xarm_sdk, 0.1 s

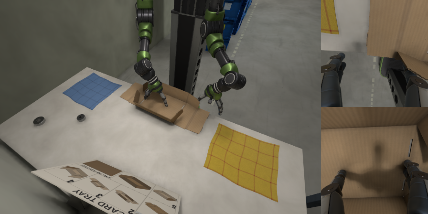R 435 79 16, 1 0 -100, 9 -100 0, 126, tips 0 -75 145, 12 74 147, -12 74 147. L 324 379 34, 0 0 -100, 5 -100 0, 126, tips 0 75 145, 12 -74 147, -12 -74 147. Base. Camera 947 469 693, -54 -37 -76, -55 83 -2
right.set_servo_cartesian([434.8, 79.4, 16.2, 179.7, -0.6, 5.2])
right.set_gripper_position(850)
right.move_thumb(0.0, -74.8, 145.5)
right.move_index(11.5, 73.6, 146.9)
right.move_middle(-11.5, 74.0, 146.6)
left.set_servo_cartesian([324.1, 379.1, 34.2, 180.0, -0.2, 2.6])
left.set_gripper_position(850)
left.move_thumb(0.0, 75.5, 145.4)
left.move_index(11.5, -74.1, 146.6)
left.move_middle(-11.5, -73.9, 146.8)
base.move(0.0, 0.0, 0.0)

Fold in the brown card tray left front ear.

right.set_servo_cartesian([433.3, 77.4, 8.1, 179.7, -0.4, 5.1])
right.set_gripper_position(784)
right.move_thumb(0.0, -69.8, 147.5)
right.move_index(11.5, 68.8, 147.8)
right.move_middle(-11.5, 65.3, 149.6)
left.set_servo_cartesian([342.2, 377.0, 39.6, 179.9, -0.2, 2.7])
left.set_gripper_position(849)
left.move_thumb(0.0, 75.4, 145.8)
left.move_index(11.5, -74.2, 146.8)
left.move_middle(-11.5, -73.4, 146.8)
